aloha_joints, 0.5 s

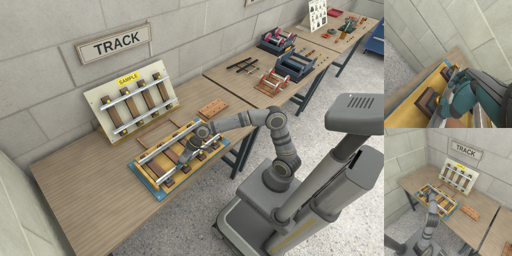R joints 2 27 46 95 14 37 -66, 411 356 58, 12 5 -99, -1 100 5, 16, tips 14 19 91, 14 59 92, 6 37 61. Torso joints 418. Base. Camera -7 750 969, 46 -49 -74, -69 -72 4
[0.033, 0.471, 0.811, 1.656, 0.249, 0.645, -1.151, 0.20, 0.014, 0.019, 0.091, 0.014, 0.059, 0.092, 0.006, 0.037, 0.061, 0.418, 0.000, 0.000, 0.000]

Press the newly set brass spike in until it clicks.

[0.005, 0.518, 0.795, 1.673, 0.230, 0.584, -1.158, 0.21, 0.014, 0.019, 0.091, 0.014, 0.060, 0.092, 0.005, 0.037, 0.063, 0.418, 0.000, 0.000, 0.000]
